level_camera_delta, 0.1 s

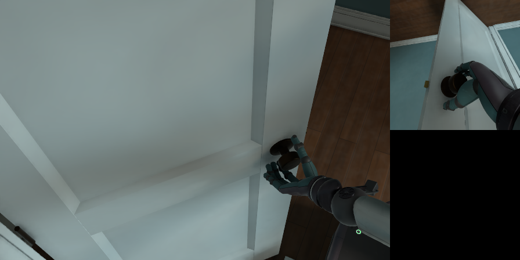R 136 1008 543, -36 0 93, -33 93 -13, 89, tips 14 -5 124, 21 98 125, 4 99 125, -12 99 122, -28 104 103. Camera 1969, -7 85 52, 100 8 0

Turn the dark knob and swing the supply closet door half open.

R512500470500500500499t501499501i500500500m500500500r500500500l500496502
